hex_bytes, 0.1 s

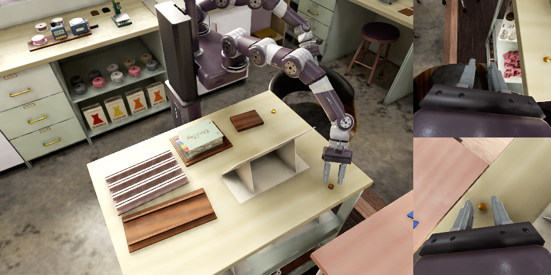R 425 969 656, -14 77 -62, -98 -1 21, 41. L 483 906 1262, 22 74 -63, -95 1 -31, 30. Base. Camera 1011, -4 73 68, 100 6 0

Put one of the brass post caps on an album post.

7FB7F981E80080080091B800800800800800800AD6800800800
